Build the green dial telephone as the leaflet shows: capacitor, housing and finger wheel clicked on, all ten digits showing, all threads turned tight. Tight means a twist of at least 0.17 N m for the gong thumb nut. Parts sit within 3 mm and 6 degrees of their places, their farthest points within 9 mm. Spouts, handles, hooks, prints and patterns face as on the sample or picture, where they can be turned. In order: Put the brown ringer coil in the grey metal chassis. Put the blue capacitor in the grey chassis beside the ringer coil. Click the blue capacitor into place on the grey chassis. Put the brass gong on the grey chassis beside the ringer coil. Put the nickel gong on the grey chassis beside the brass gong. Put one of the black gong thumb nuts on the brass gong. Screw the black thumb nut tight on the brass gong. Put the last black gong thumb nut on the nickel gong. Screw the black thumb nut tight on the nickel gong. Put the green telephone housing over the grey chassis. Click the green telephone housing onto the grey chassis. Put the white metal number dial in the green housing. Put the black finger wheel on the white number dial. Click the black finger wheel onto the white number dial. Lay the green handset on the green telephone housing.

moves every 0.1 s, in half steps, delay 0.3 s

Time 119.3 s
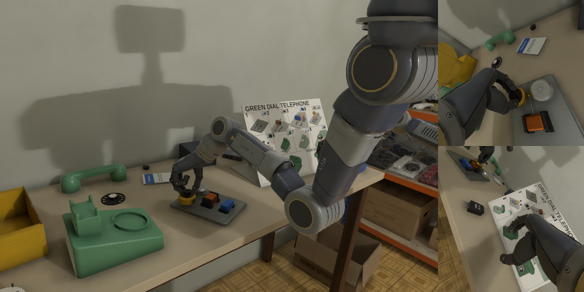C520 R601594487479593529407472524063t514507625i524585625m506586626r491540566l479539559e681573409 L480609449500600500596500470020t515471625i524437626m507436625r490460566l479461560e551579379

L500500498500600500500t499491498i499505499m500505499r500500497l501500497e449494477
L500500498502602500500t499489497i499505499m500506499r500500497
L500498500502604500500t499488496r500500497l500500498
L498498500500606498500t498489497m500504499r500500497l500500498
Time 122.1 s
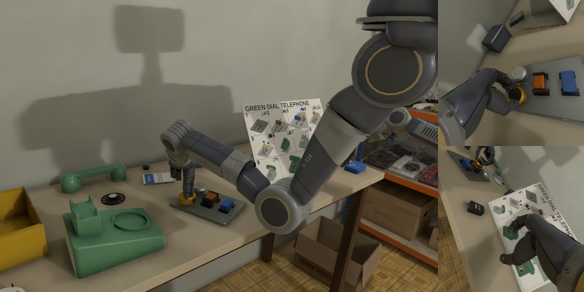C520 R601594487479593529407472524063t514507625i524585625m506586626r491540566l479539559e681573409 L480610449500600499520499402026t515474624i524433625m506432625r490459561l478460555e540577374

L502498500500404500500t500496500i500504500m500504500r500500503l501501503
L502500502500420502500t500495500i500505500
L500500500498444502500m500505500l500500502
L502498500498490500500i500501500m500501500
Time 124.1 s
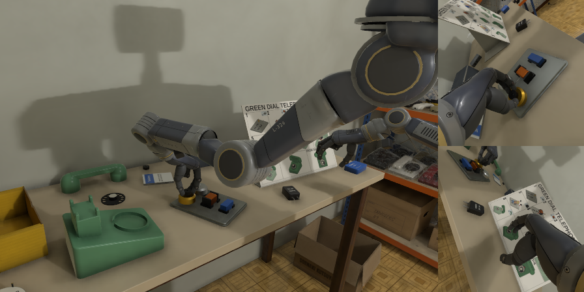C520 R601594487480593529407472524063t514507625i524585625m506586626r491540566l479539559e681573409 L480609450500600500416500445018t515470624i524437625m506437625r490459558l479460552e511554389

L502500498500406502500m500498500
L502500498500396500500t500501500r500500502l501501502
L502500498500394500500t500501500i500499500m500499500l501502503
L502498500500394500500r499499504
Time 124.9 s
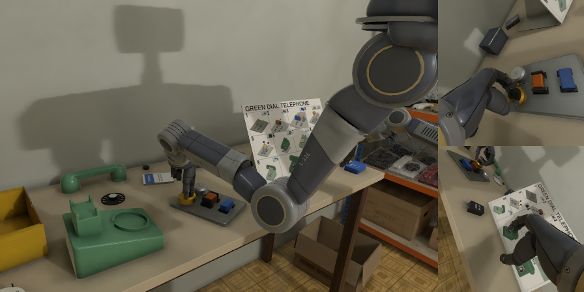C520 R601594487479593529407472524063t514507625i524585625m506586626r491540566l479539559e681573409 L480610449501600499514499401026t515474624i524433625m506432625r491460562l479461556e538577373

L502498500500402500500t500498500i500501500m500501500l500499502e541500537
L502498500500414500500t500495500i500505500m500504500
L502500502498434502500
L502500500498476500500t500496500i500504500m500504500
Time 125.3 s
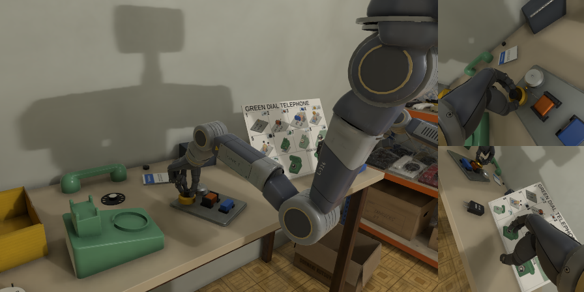C520 R601594487480593529407472524063t514507625i524585625m506586626r491540566l479539559e681573409 L480609449500600500573500432027t515474624i524432625m506432625r490460565l479462558e548579375

L502500500500524500500t501497499i499501500m500501500
L500500498500562498500t502492498i499503499m500502499r500500498l500500498
L500500498500586498500t501488496i499505498m500503498r500500497l501500497e478504469
L500498500500598500500i499506498m500504498e455498464
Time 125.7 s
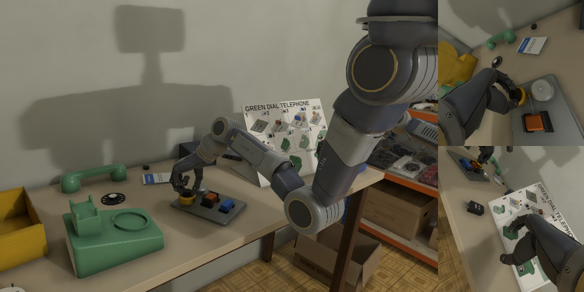C520 R601594487479593529407472524063t514507625i524585625m506586626r491540566l479539559e681573409 L480609449500600500595500468020t514471625i524436626m506436625r490460566l479461560e550579378

L502498500500604500500t500489497i499508498m500504499r500500497l501499497e438490471
L502498500500606500500t500492498i499507498r500500497
L502498500502606500500t500490498l500500498
L502498500502606498500t500489497r500500497l500500498
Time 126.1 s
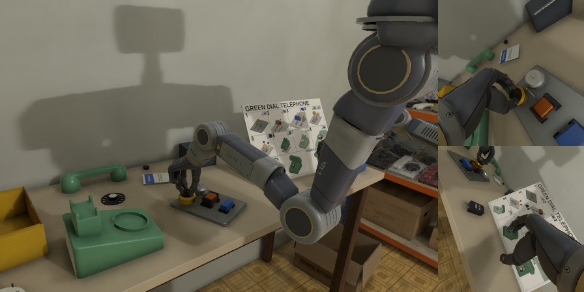C520 R601594487479593529407472524063t514507625i524585625m506586626r491540566l479539559e681573409 L480610449500600499555499417017t515468624i523436625m506437624r490460563l479461557e541578372

L504498499500608498500l500500498
L504498499502608500500r500499497l500499498
L504498497502606500500
L504498497500590500500l500499498
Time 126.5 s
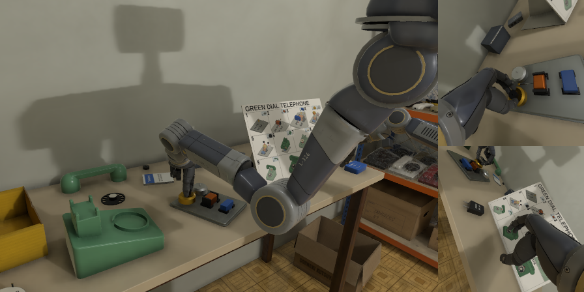C520 R601594487479593529407472524063t514507625i524585625m506586626r491540566l479539559e681573409 L480610449500600499478499403017t515469624i523436625m506437625r490460560l479460554e525570377

L504498497500568500500m500504498r499499499
L504498497500542500500t501491498i500506499
L504498497500518500500t501492498i500505499m500503499r500499499l500499499
Lt502491498r500499499
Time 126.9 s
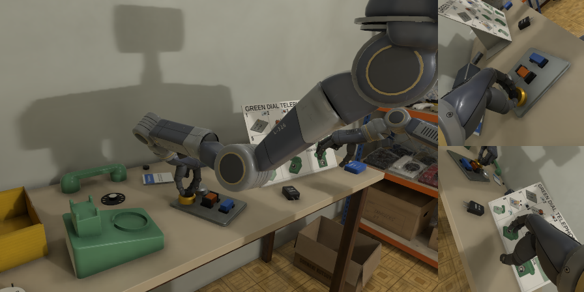C520 R601594487480593529407472524063t514507625i524585625m506586626r491540566l479539559e681573409 L480609450500600499422499438017t514469624i523436625m506437625r490459558l478459552e513557385

Lt502489497i499506498m500504499
L504498497500498500500
Lt501495499i500503499m500502499
Lt500501500i500499500m500499500
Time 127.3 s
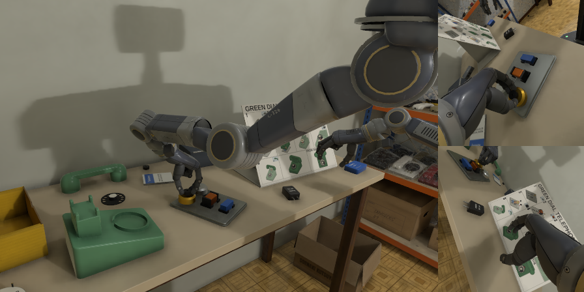C520 R601594487479593529407472524063t514507625i524585625m506586626r491540566l479539559e681573409 L480609450500600500411500454017t514469624i524436625m506437625r490458556l478458551e510551390

L504498497500498500500t500502500i500498500m500498500
L504498497500496500500t500503500i500497500m500497500
L502498498500484500500t500503500i500496500m500496500
L502498500500466500500t501504500i500496500m500495500r500502502l500501501
L502500500500442500500r500501504l501502505
L500500498500418502500l500502503
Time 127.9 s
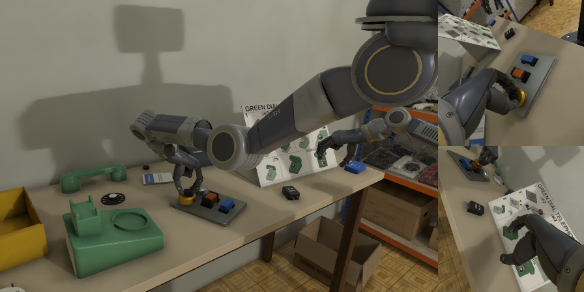C520 R601594487479593529407472524063t514507625i524585625m506586626r491540566l479539559e681573409 L480609449500600500414500449024t513473624i524434625m506434625r490458556l478458551e510553388

L502500498500406502500t501501500r500501507l501502505
L502498498500402500500r500501505l500500503
L502498500500402500500r500500504l500500503
L502498500500402500500r500500502l500500502
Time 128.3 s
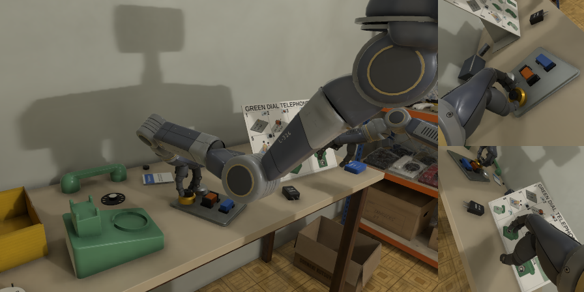C520 R601594487480593529407472524063t514507625i524585625m506586626r491540566l479539559e681573409 L480609449500600499455499411030t514476624i524431625m506431625r490459561l478460555e522568378

L502498500500402500500r500500502
L502498500500402502500
L502498502500414502500l501500501
L500498502500434502500
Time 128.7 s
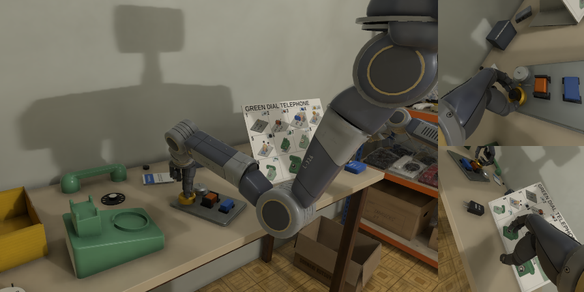C520 R601594487479593529407472524063t514507625i524585625m506586626r491540566l479539559e681573409 L480609449501600499529499404030t515476624i524431625m506430625r490460565l478461558e538577372

L500498500500460500500
L502498498500484500500
hold
hold
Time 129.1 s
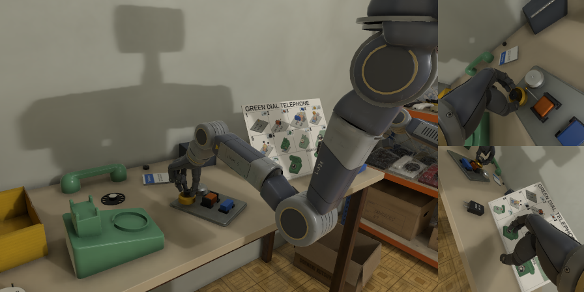C520 R601594487479593529407472524063t514507625i524585625m506586626r491540566l479539559e681573409 L480609450500600500572500430030t515476624i524431625m506430625r490460566l479461559e544579372

L500500500
hold
hold
hold
L500500498t500495500i500504500m500504500
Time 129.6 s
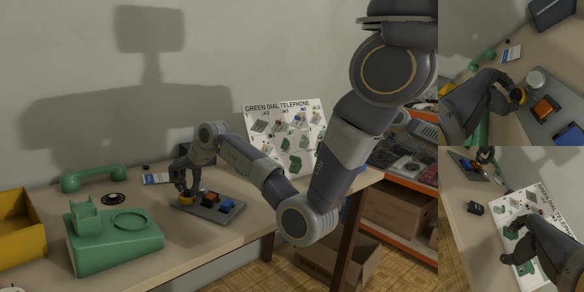C520 R601594487479593529407472524063t514507625i524585625m506586626r491540566l479539559e681573409 L480609449500600500573500431030t515476624i524431625m506430625r490460566l479461559e545579372

hold
Lt500495500i500504500m500504500
Lt500495500i500505500m500504500
Lt500501500m500504500
Lt500501500i500505500m500504500
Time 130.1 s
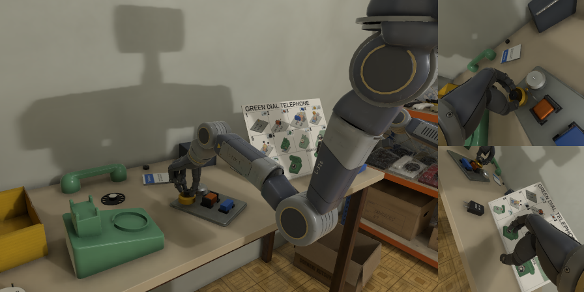C520 R601594487479593529407472524063t514507625i524585625m506586626r491540566l479539559e681573409 L480609450500600500573500431023t515472624i524434625m506434625r490460566l479461559e544579372

Lt500498500i500501500m500499500
Lt501485496i499506498m500505498r500500498l500500499
Lt502474491i498511496m500510495r500500497l500500497
Lt503468487i497515494m499514494
Lr500500497
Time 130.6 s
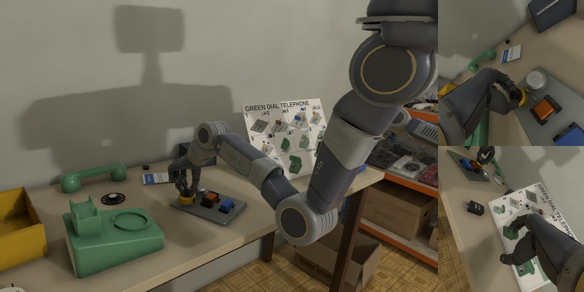C520 R601594487479593529407472524063t514507625i524585625m506586626r491540566l479539559e681573409 L480609450500600500573500431020t515473625i524438626m506437625r490460566l479461559e544579372

Li497516494m499514494r500500497l501499498
L500498498500502500500m500513494l501499498
Lr500500497l501499498
Lr500500497l500500498
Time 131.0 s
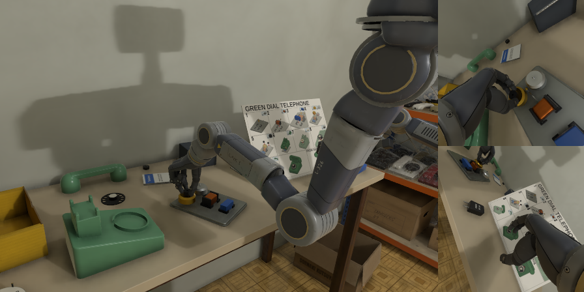C520 R601594487479593529407472524063t514507625i524585625m506586626r491540566l479539559e681573409 L480609450500600500573500431015t516469624i524439625m505439624r490460562l479460556e545579372

hold
Lr500499497l500500498
L500500498
L500504498500504500500
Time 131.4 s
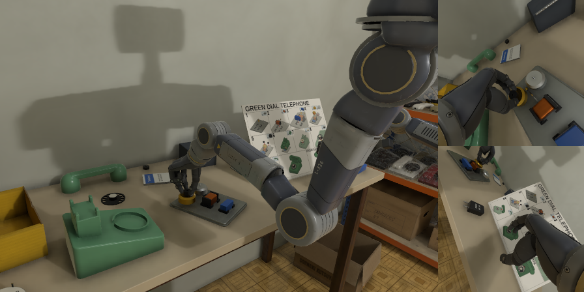C520 R601594487479593529407472524063t514507625i524585625m506586626r491540566l479539559e681573409 L480609450500600499572500431015t516469624i524439625m505439624r490460559l479460553e544579372

L500508498500508500500r499499499l500499499
L500512498500518500500
L500516498500530498500
L500514498500534498500t502470488m500512495r500498499
L502514498500536498500
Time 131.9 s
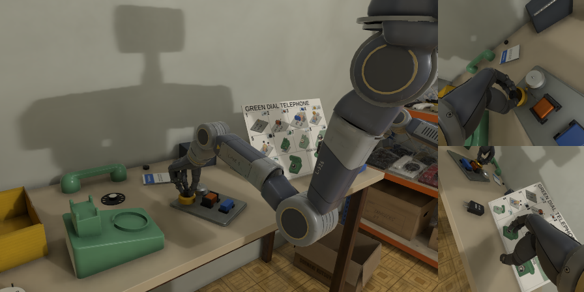C520 R601594487479593529407472524063t514507625i524585625m506586626r491540566l479539559e681573409 L480610450499600500569500427015t516469624i524439625m505439624r490459557l479459552e544579371

L502514498498536498500
L502514498498532498500
L502514498500520498500
hold
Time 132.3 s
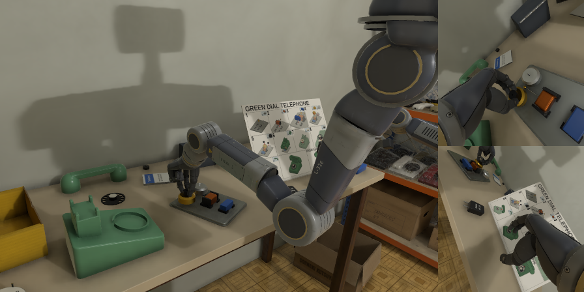C520 R601594487479593529407472524063t514507625i524585625m506586626r491540566l479539559e681573409 L480610450500600501551501414015t515469624i524439625m505439624r490457556l478458551e542578371

hold
hold
L503514495498508500500
L503512495498522500500
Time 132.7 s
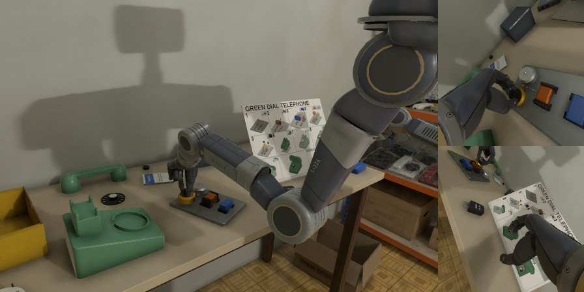C520 R601594487479593529407472524063t514507625i524585625m506586626r491540566l479539559e681573409 L480610450500600501538501407015t514468624i524439625m505439624r490457556l478458551e540578372

L503514495498532498500
L503514495498536498500
L503512495500536498500
L503512495500536498500
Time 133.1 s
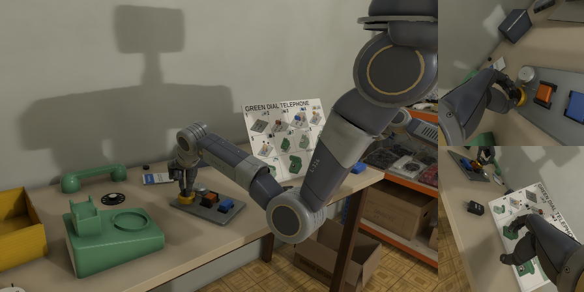C520 R601594487479593529407472524063t514507625i524585625m506586626r491540566l479539559e681573409 L480610450499600500531501405015t514468624i524439625m505439624r490457556l478458551e539577372

L503514495498528498500
L503514495498514498500
hold
hold
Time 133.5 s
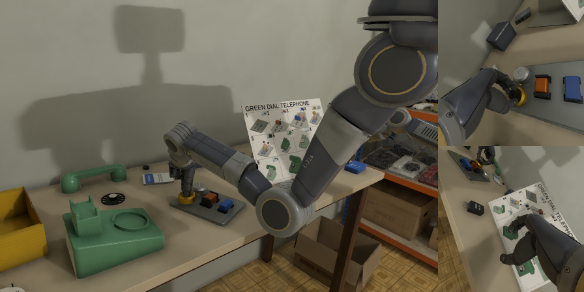C520 R601594487479593529407472524063t514507625i524585625m506586626r491540566l479539559e681573409 L480610450499600501502501400015t514468624i524439625m505439624r490457556l478458551e532574374

L503512495498504498500
L503514495498516498500
L503514495500528498500
L505514495500534498500
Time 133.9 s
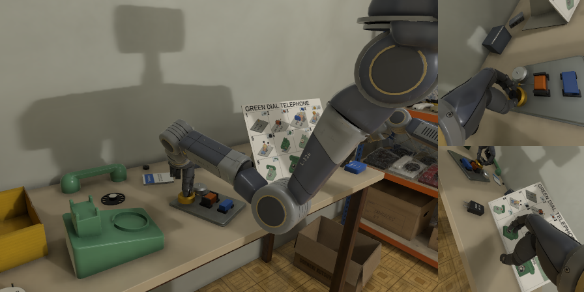C520 R601594487479593529407472524063t514507625i524585625m506586626r491540566l479539559e681573409 L480610450499600500498500400015t515468624i524439625m505439624r490457556l478458551e532574374

L505514495498536498500
L505512495498536498500
L505514495498534498500
L505514495498522498500
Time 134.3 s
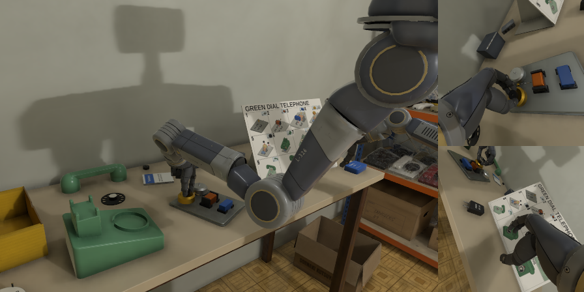C520 R601594487479593529407472524063t514507625i524585625m506586626r491540566l479539559e681573409 L480610450500600501478501402015t515468624i524439625m505439624r490457556l478458551e526571376

hold
hold
L505514495500504498500t500470488
L505514495500516498500
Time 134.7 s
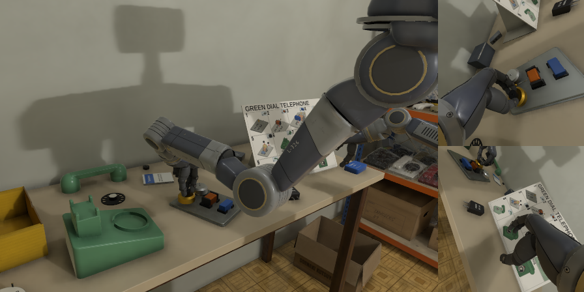C520 R601594487479593529407472524063t514507625i524585625m506586626r491540566l479539559e681573409 L480610450500600500461500408015t516469624i524439625m505439624r490457556l478458551e523568378

L503514495498530500500
L504514497498536500500
L505514495498536498500
L505512495498536498500
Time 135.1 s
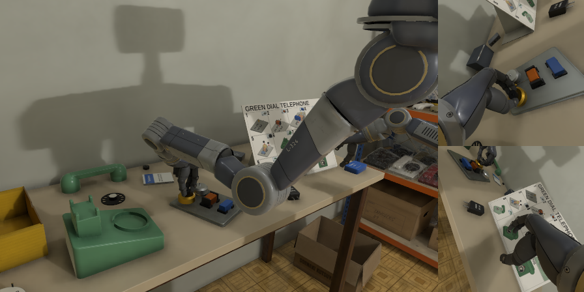C520 R601594487479593529407472524063t514507625i524585625m506586626r491540566l479539559e681573409 L480610450500600501453500412015t516468624i524439625m505439624r490457556l478458551e520566379

L505512495500534498500
L505512495500522498500
Lt498470487
hold
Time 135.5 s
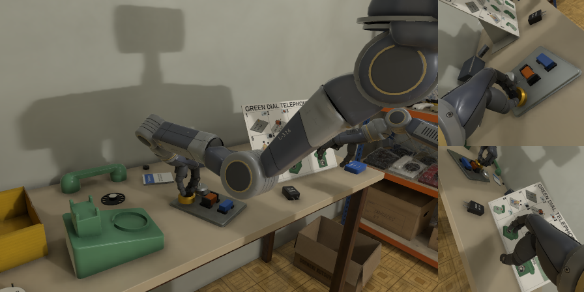C520 R601594487479593529407472524063t514507625i524585625m506586626r491540566l479539559e681573409 L480610450500600500432500427015t517469624i524439625m505439624r490457556l478458551e515560384

hold
L503512495498508500500t497471488
L503514495498518500500
L503514495500526498500
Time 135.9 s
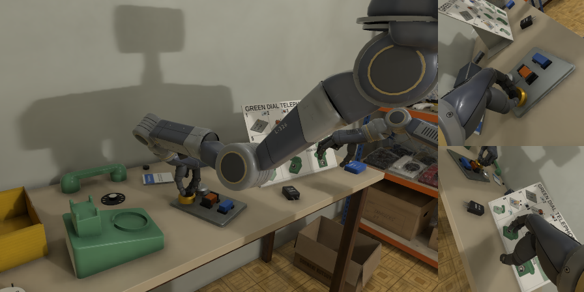C520 R601594487479593529407472524063t514507625i524585625m506586626r491540566l479539559e681573409 L480610450500600500428500431015t517468624i524438625m505439624r490457556l478458551e514559384

L503514495500528498500t496471488
L503512495498526500500
L505512495498526500500
L505512495498522500500t494471487m501511495
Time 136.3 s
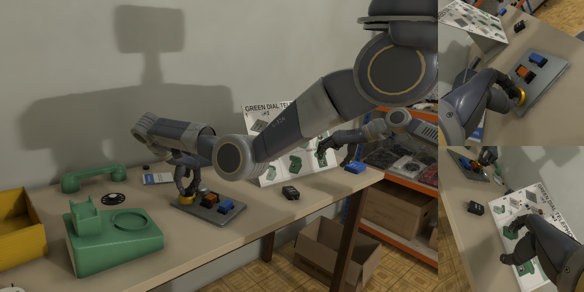C520 R601594487479593529407472524063t514507625i524585625m506586626r491540566l479539559e681573409 L480610450500600501418501443015t518468624i524438625m505439624r490457556l478458551e511554388

L505514493498512498500
hold
L504512491t501472488i497516494m500508496
hold
